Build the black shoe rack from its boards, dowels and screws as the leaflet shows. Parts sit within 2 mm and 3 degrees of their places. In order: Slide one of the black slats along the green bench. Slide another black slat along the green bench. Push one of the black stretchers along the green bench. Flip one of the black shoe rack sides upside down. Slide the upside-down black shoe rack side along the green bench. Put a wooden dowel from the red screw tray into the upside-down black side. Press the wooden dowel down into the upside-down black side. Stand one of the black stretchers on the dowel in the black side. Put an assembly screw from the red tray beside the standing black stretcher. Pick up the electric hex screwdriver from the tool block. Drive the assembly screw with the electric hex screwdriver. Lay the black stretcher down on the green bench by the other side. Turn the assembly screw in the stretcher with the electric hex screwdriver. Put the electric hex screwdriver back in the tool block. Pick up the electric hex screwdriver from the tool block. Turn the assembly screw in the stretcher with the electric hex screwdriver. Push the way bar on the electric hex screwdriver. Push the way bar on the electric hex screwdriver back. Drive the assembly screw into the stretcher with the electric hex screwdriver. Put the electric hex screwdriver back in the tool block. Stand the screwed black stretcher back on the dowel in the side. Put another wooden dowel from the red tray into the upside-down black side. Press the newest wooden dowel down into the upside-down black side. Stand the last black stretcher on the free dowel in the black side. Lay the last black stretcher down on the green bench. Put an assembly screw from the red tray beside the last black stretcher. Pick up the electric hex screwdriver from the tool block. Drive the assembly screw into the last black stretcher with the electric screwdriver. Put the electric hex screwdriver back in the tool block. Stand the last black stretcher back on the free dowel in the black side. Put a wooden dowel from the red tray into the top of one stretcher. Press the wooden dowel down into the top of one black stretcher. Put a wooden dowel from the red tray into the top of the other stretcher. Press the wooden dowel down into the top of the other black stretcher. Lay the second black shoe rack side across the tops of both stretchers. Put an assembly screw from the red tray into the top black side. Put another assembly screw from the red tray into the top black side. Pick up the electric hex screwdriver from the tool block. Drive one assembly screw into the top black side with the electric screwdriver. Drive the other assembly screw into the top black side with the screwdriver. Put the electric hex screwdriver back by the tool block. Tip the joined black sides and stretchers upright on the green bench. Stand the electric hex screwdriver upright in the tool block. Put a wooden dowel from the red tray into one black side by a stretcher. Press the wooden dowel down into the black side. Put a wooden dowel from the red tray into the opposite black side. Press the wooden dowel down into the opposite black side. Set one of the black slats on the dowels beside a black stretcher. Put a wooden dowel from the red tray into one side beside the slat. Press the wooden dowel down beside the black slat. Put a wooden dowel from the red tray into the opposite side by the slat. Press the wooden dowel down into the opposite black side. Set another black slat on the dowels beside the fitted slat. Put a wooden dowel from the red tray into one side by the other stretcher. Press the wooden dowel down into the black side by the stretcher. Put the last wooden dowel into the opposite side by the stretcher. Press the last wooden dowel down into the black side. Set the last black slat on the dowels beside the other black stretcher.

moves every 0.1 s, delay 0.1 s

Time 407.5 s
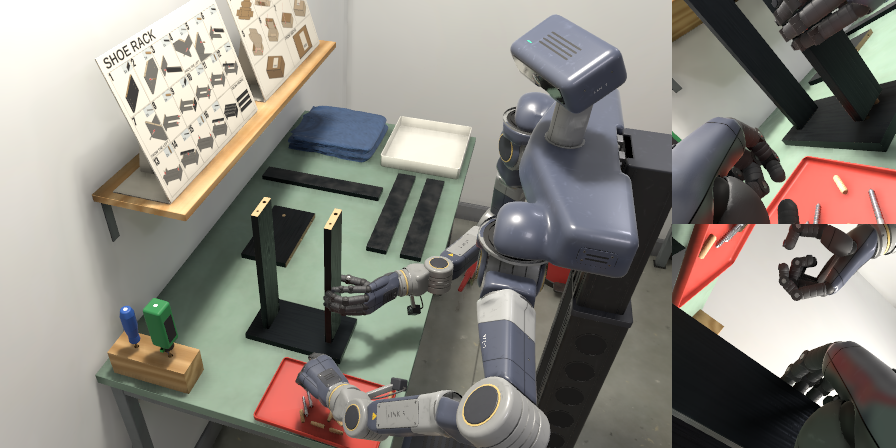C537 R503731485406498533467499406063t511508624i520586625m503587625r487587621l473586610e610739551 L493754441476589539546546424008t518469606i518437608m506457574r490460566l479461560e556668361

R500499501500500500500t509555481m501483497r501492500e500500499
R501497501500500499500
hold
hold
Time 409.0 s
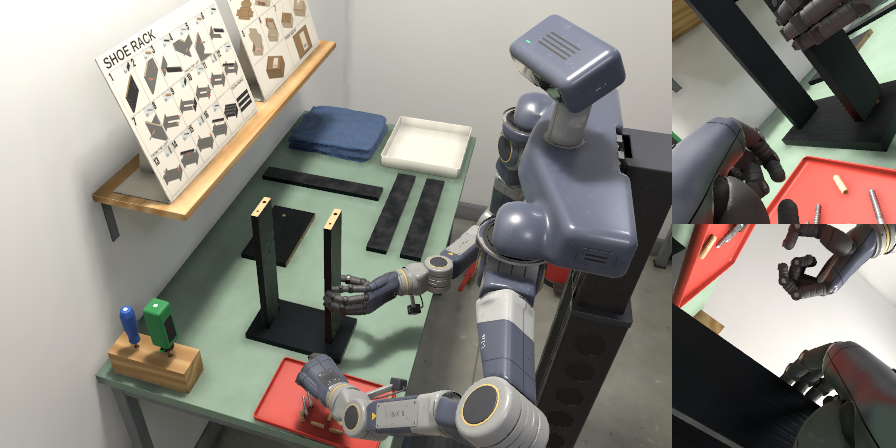C537 R503731486406499533467499406063t513508624i521586625m504587625r488587622l473586610e610738552 L493754441476589539546546424008t518469606i518437608m506457574r490460566l479461560e556668361

Rt500524497i499487499m500493499r500497500l500501500
Rt500499500i500501500m499500500r500501500
Rt500498500i500502500m500502500r500502500l500502499
Rt500498500i500503500m500503500r500503500l500503499
Rt500497499i500503500m500504500r500504500l500504499
Rt501490499i500509500m500509500r500509500l500508497
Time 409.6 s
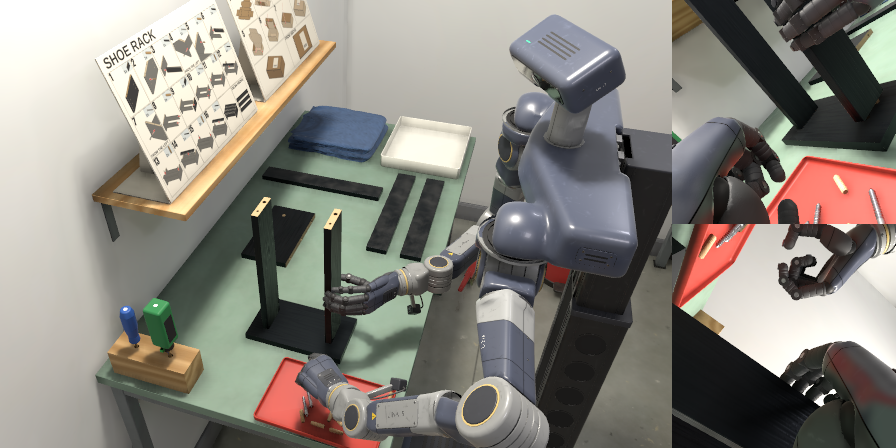C537 R502730486406499533467499406070t513505624i521589625m504590625r488590622l473589609e610738552 L493754441476589539546546424008t518469606i518437608m506457574r490460566l479461560e556668361

Rt501487499i500511500m500513500r500514500l500511495
Rt501492500m500509500r500509500
Rt501498501i500502500m500502500r500502500
Rt501502501i500497500m500496500r500496500l499502499
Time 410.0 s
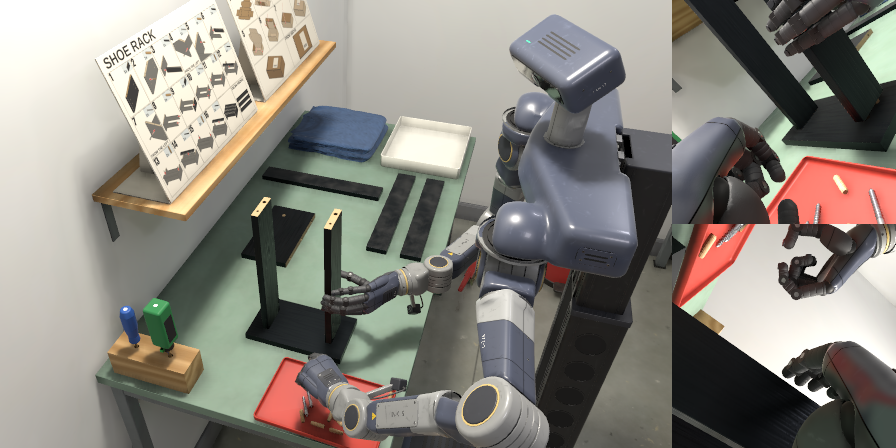C537 R502730486406499533467499406093t514493623i521600625m504601626r488602622l473597606e610738552 L493754441476589539546546424008t518469606i518437608m506457574r490460566l479461560e556668361

Rr500496500l499500500
Rt500502500
hold
hold
R507500498
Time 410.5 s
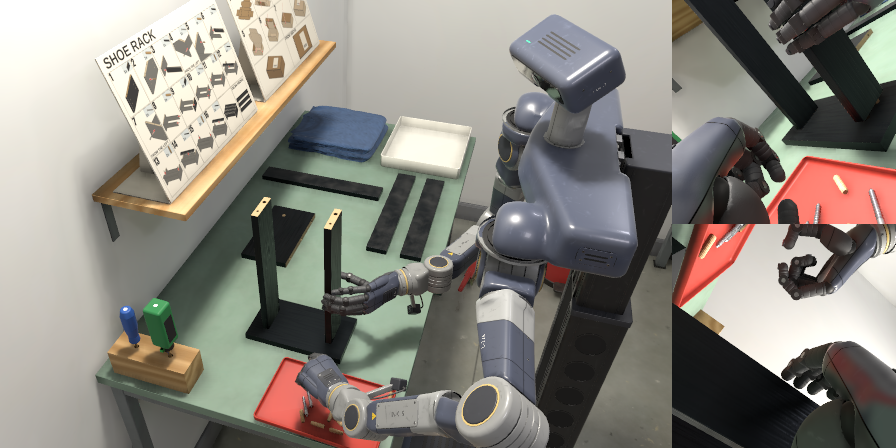C537 R502730486406499533467499406086t515496624i521597625m504597626r488598622l473596607e610738552 L493754441476589539546546424008t518469606i518437608m506457574r490460566l479461560e556668361

R515501496501500500500
R521501494
R523500493500501499500e490496512
R517500495
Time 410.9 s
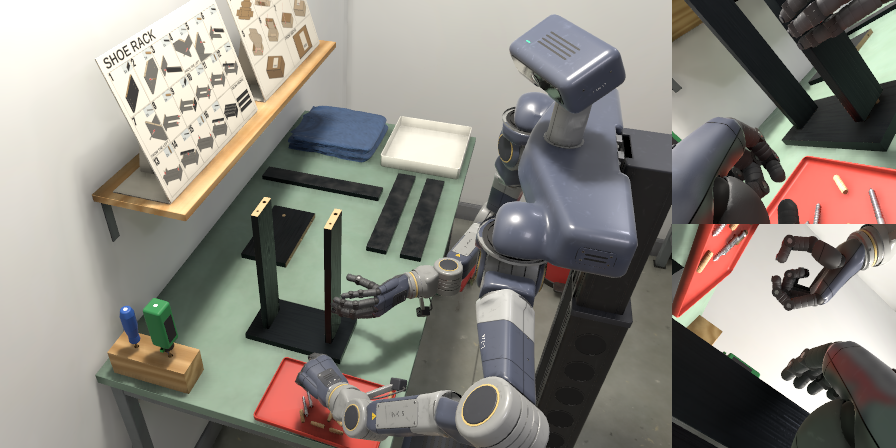C537 R509731483406499533467500406086t515496624i521597625m504597626r488598622l473596607e608737555 L493754441476589539546546424008t518469606i518437608m506457574r490460566l479461560e556668361

R508500498500500500500
hold
hold
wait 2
R502496502496499499500t500507500i500494500m500495500r500495500l500494502e495499504
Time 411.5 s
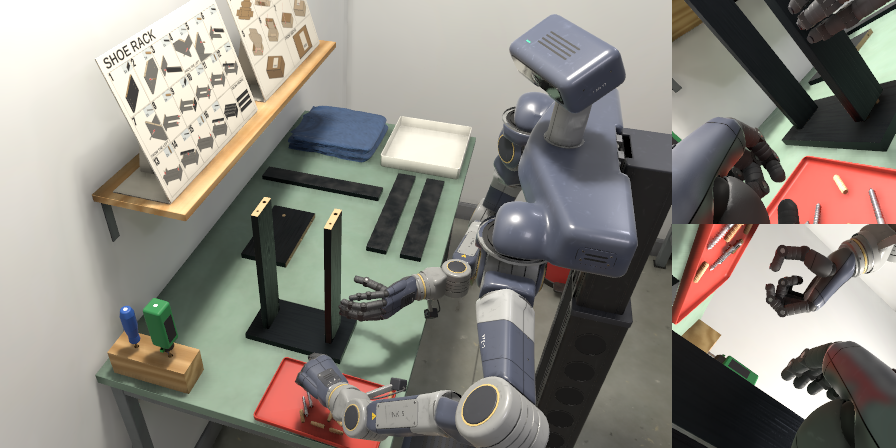C537 R512731482406499534466500406086t515496624i521597625m504597626r488598622l473596607e606737557 L493754441476589539546546424008t518469606i518437608m506457574r490460566l479461560e556668361

R503492503492499498500t500513500i500488500m500489500r500489500l500488503e491496510
R504489504488498496500t500512500i500488500m500489500r500489500l500487502
R504486505485497495500t500512500i500488500m500488500r500489500l499491500
R505485506483496495500t500511500i500488500m500488500r500489500
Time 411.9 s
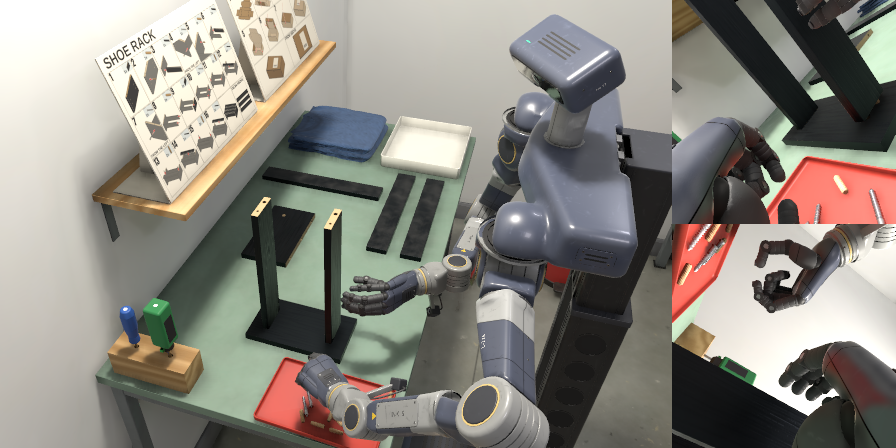C537 R513728483405506531468491406065t515507624i521586625m504588626r488589622l473583611e603735561 L493754441476589539546546424008t518469606i518437608m506457574r490460566l479461560e556668361

R505484507483497495500t500501500i500499500m500499500r500493500l499501499
R505484507483497494500t501513498i500493499m500497499r500493500l500499499
R505484507483497494500t500501500i500497500m500496500r500497500
R505485506483496495500t500504500m500495500r500497500l500497500
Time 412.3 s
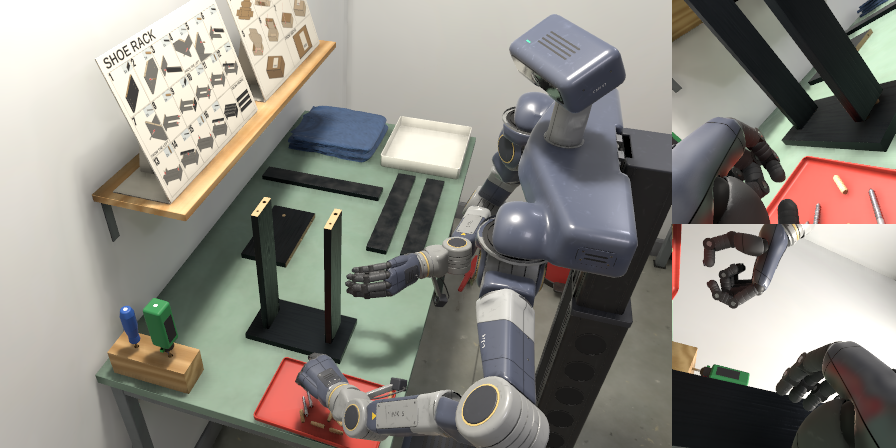C537 R514722485405522523471469409049t515515624i521579625m504581626r488578622l472579609e603733567 L493754441476589539546546424008t518469606i518437608m506457574r490460566l479461560e556668361

R505485506483496495500m500498500l500499500
R505485507483497495500t501521496i500490498m500496499
R505485507483497494500t500501500i500499500m500498500
R505485507483497494500i500502500
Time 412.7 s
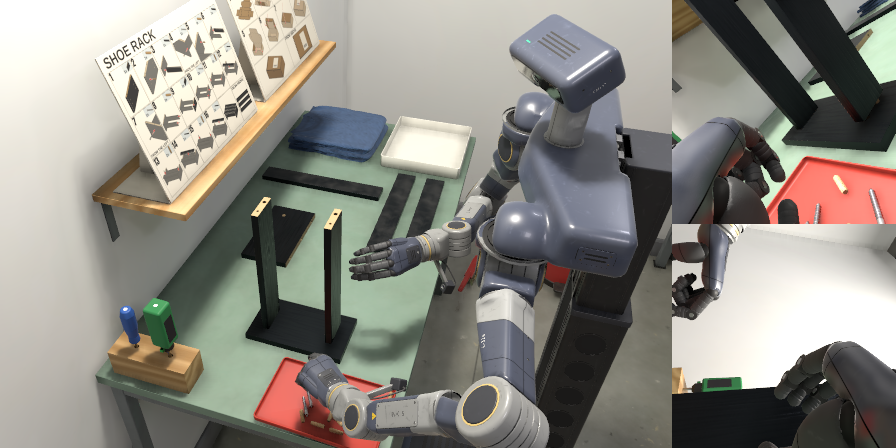C537 R516716487407534510472449418036t515523624i521572625m504576625r488576622l473577609e605730572 L493754441476589539546546424008t518469606i518437608m506457574r490460566l479461560e556668361

R504484507483497495500e512498505
R504485507482496495500
R505486507482496495500
R505485507483497494500
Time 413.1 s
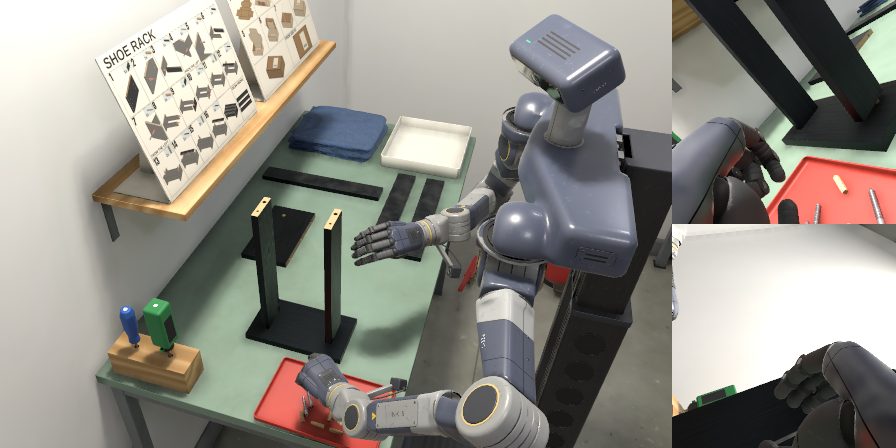C537 R518710489410543495471432433039t515520624i521574625m504574625r488576622l473577609e610728575 L493754441476589539546546424008t518469606i518437608m506457574r490460566l479461560e556668361

R505485507483497494500
R504486507483497495500
R505486507483496495500
R505486507483496495500
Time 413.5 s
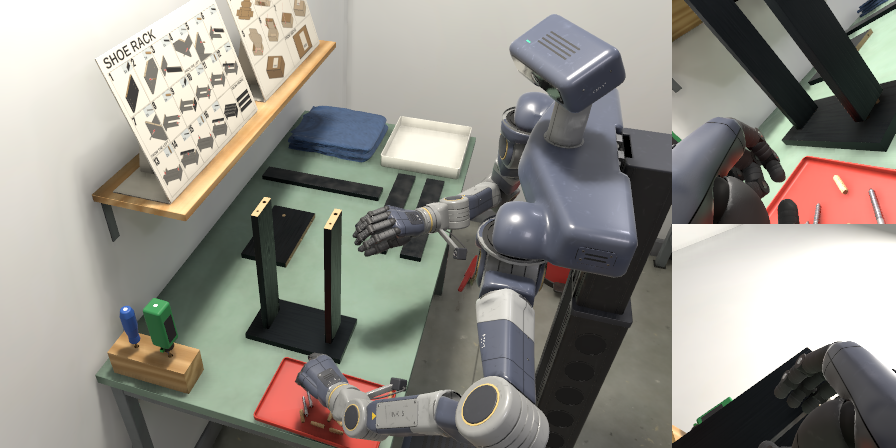C537 R519704492415547478467419451039t515520624i521574625m504574625r488576622l473577609e614727576 L493754441476589539546546424008t518469606i518437608m506457574r490460566l479461560e556668361

R504487507483497494500
R504486507483497494500
R504485507483497495500
R502483509483497494500
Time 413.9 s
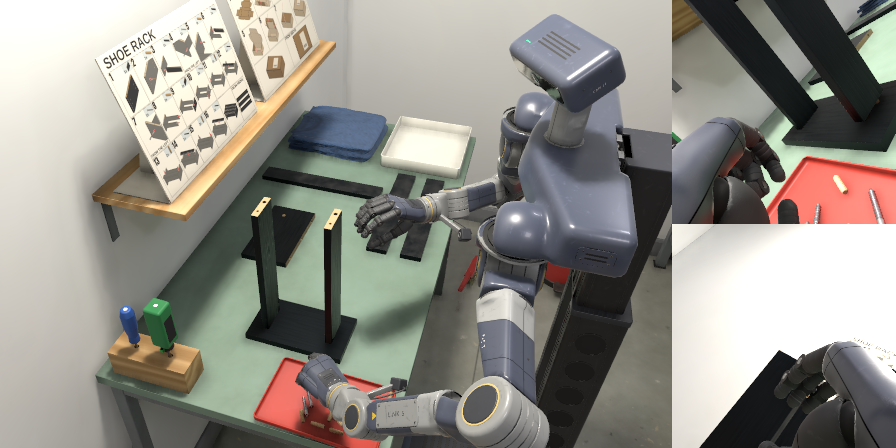C537 R521698494421547461462412472039t515520624i521574625m504574625r488576622l473577609e619726577 L493754441476589539546546424008t518469606i518437608m506457574r490460566l479461560e556668361

R498480509485498493500
R491479509494501493500
R484479508502504493500
R482477506505505494500
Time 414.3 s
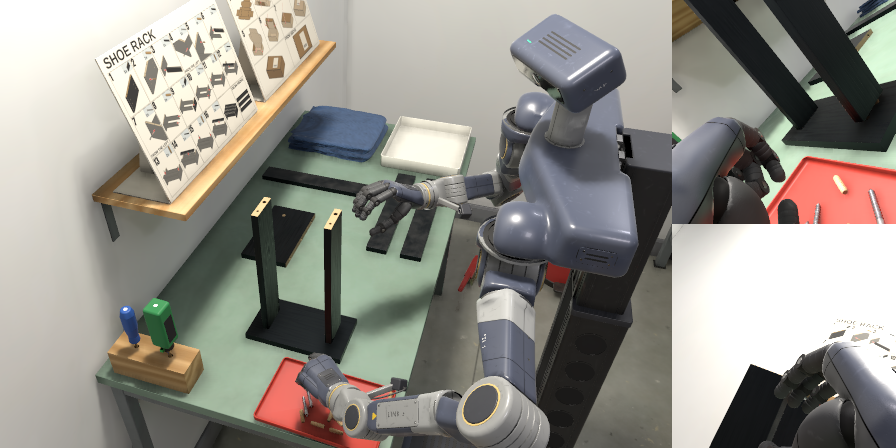C537 R520690497426546451453413488039t515520624i521574625m504574625r488576622l473577609e614723581 L493754441476589539546546424008t518469606i518437608m506457574r490460566l479461560e556668361

R479475507508506494500
R474471509512507493500e425443522
R470468508514508492500
R470466507514509491500
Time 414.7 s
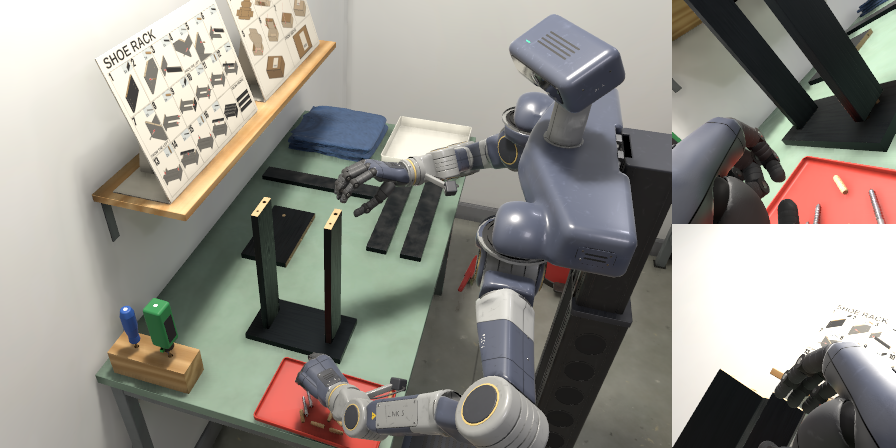C537 R509680501429560464442420482039t515520624i521574625m504574625r488575622l473577609e584706591 L493754441476589539546546424008t518469606i518437608m506457574r490460566l479461560e556668361

R475470503509509490500
R483477498502508488500e464453487
R493486493495507487500e473471485
R501494490489506488500e480490483
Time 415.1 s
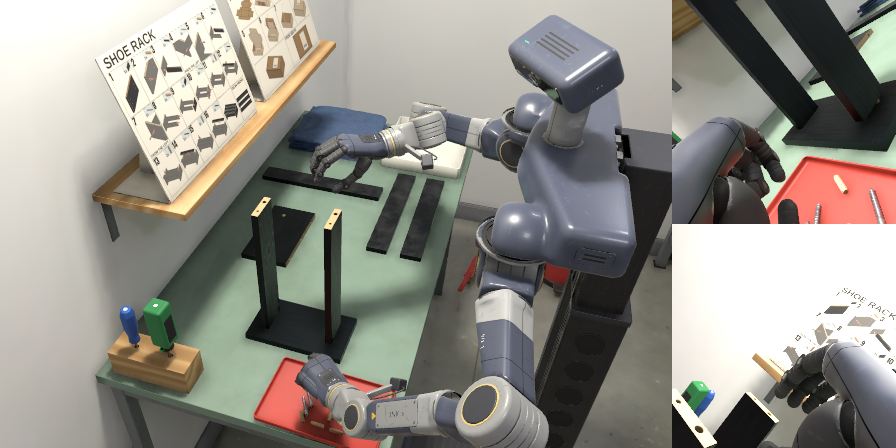C537 R498668503437575480428434480039t515520624i521574625m504574625r488575622l473577609e562679590 L493754441476589539546546424008t518469606i518437608m506457574r490460566l479461560e556668361

R505500489487505489500e485501485
R506501488486505489500e486502484
R506501488486505489500e487503484
R506501488486505489500e488504484
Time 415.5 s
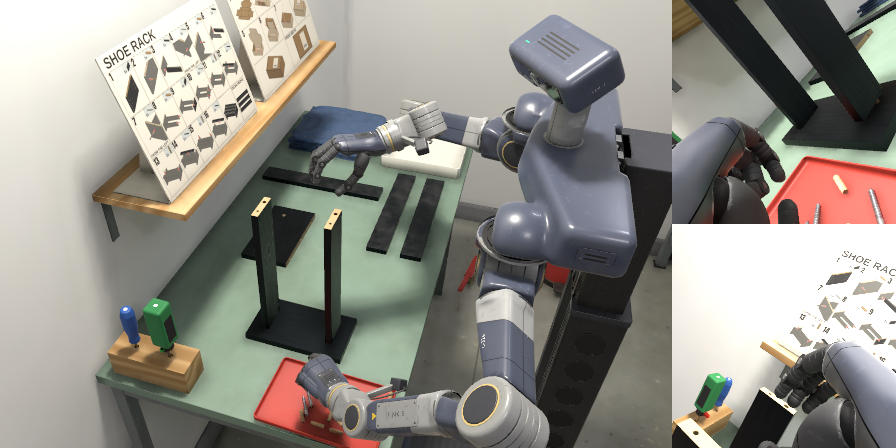C537 R499667497449581471416446498039t515520624i521574625m504574625r488575622l473577609e554677583 L493754441476589539546546424008t518469606i518437608m506457574r490460566l479461560e556668361

R506502488486505489500e489505484
R506501488487505489500e490503486
R506501488487505489500
R506501488486505489500
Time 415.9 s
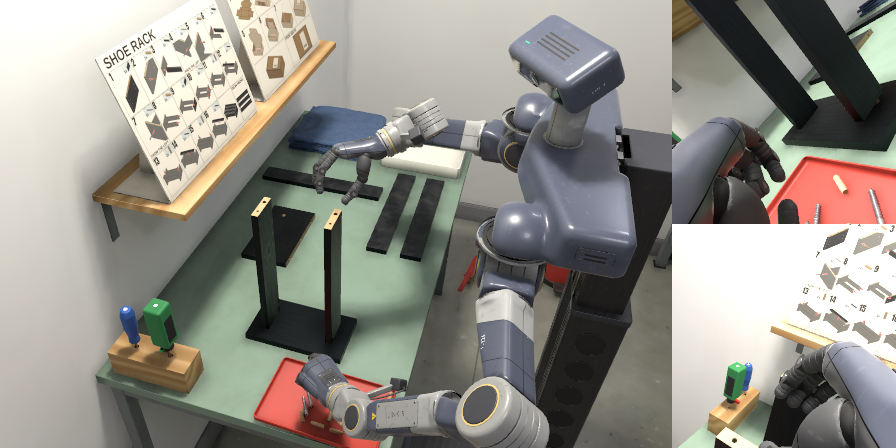C537 R502668491461581457408463514039t515520624i521574625m504574625r488575622l473577609e549678576 L493754441476589539546546424008t518469606i518437608m506457574r490460566l479461560e556668361

R506502488486504488500
R506502488486504489500
R506502489487505490500
R505501490489504491500
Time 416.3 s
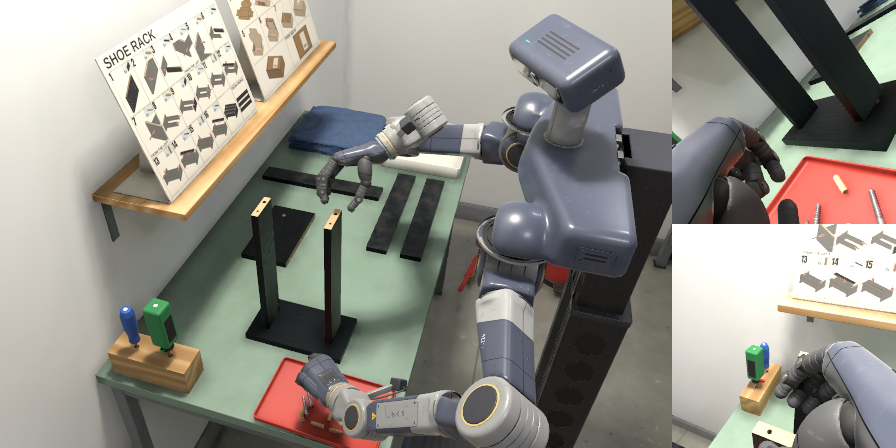C537 R504669484471576442405484527039t515520624i521574625m504574625r488575622l473577609e546682570 L493754441476589539546546424008t518469606i518437608m506457574r490460566l479461560e556668361

R504500493493502493500
R503499498497501497500
hold
R502500501
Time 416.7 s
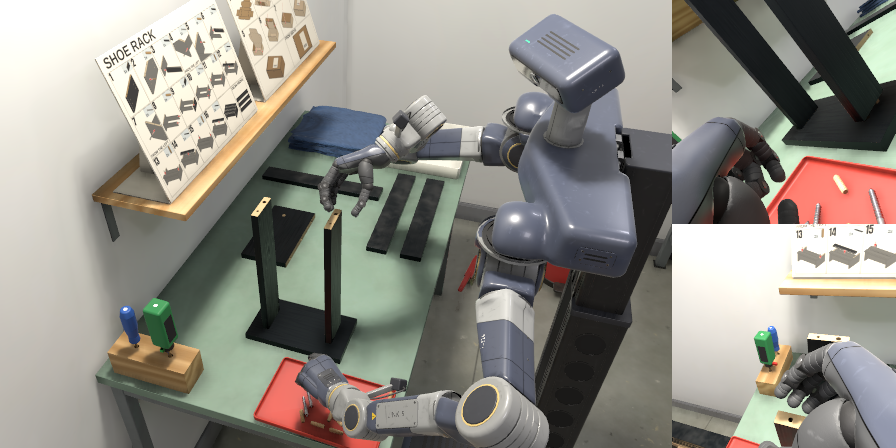C537 R506669481476572435405497532039t515520624i521574625m504574625r488575622l473577609e544684566 L493754441476589539546546424008t518469606i518437608m506457574r490460566l479461560e556668361

hold
R502500499499500500500
R502500498497501498500
R503500498497501498500
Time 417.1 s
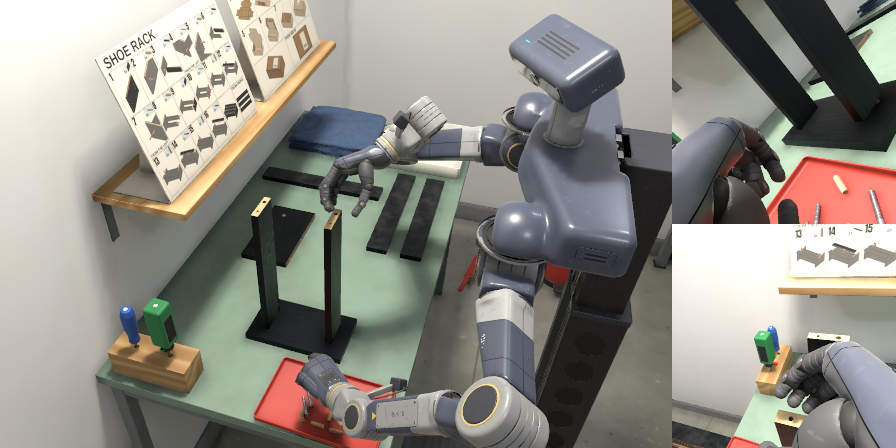C537 R506669481476571434405498532039t515520624i521574625m504574625r488575622l473577609e544684566 L493754441476589539546546424008t518469606i518437608m506457574r490460566l479461560e556668361

hold
hold
hold
R502503501e501500502
R502507501500500499500e502502503
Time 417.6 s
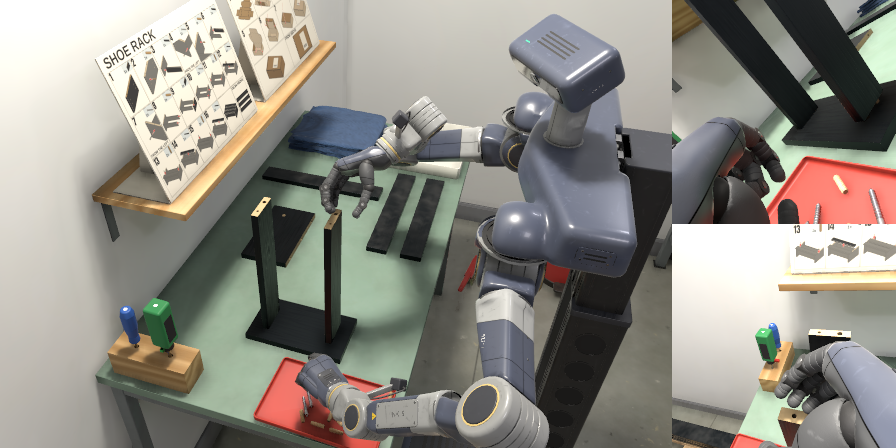C537 R506670480476570433406500533039t515520624i521574625m504574625r488575622l473577609e544685565 L493754441476589539546546424008t518469606i518437608m506457574r490460566l479461560e556668361

R502509502e504506504
R502510502
R502511501
R502513500
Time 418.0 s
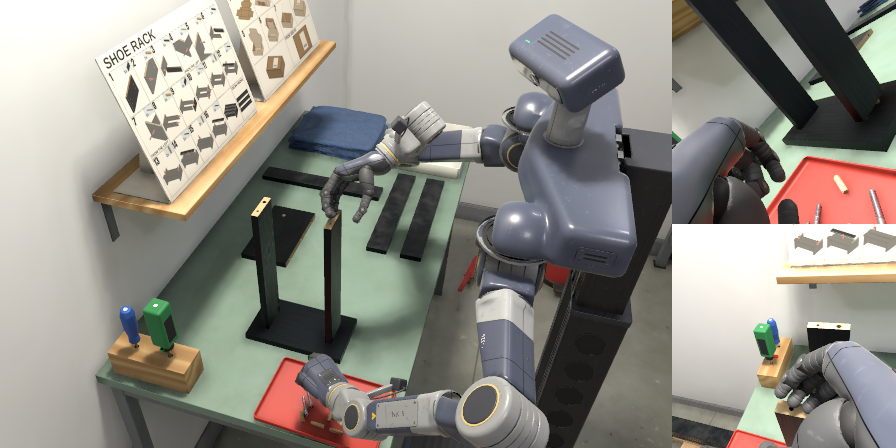C537 R506673480477570433406500533039t515520624i521574625m504574625r488575622l473576609e545687566 L493754441476589539546546424008t518469606i518437608m506457574r490460566l479461560e556668361

R501517500
R500521500l497501501
R500523500r496499501l495501501
R500524499r495499501
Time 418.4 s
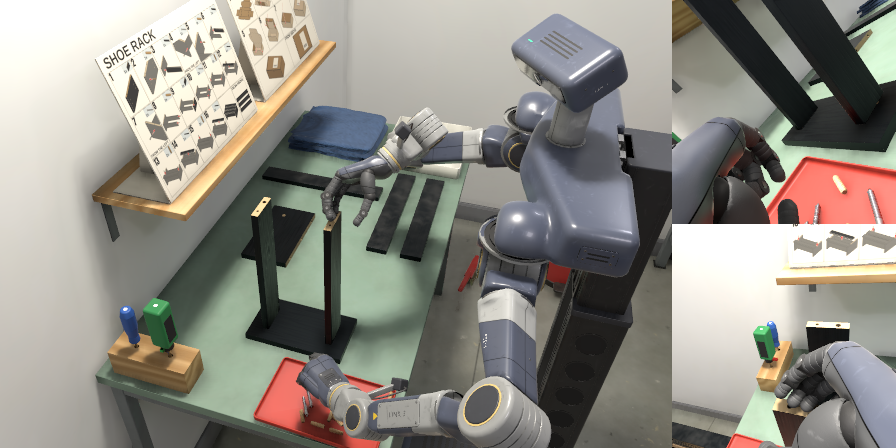C537 R507675480474570433406497533039t515520624i521574625m504574625r491575621l476576609e547690567 L494754441476589539546546424008t518469606i518437608m506457574r490460566l479461560e556668361

R500524499l493502500
R500525499r494499502
R499525499r493498502l492503501
Rr492498503l492503501
